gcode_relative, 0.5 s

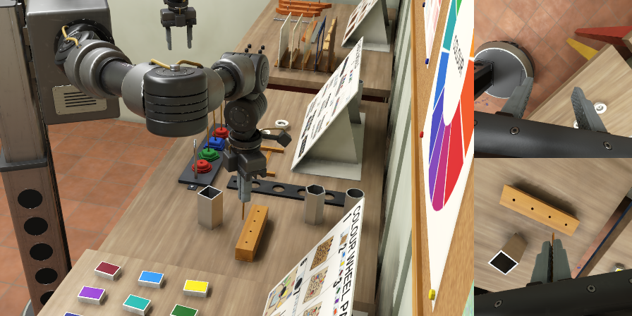R 364 -452 143, 1 -1 -100, 15 -99 1, 3. L 379 388 183, 1 0 -100, 100 0 1, 56. Base. Camera 64 -1429 860, 24 82 -52, 96 -27 2

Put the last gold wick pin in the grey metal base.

T1 G91 G1 X-6.9 Y115.7 Z26.8 A0.1 B0.0 C-0.6 S0.1
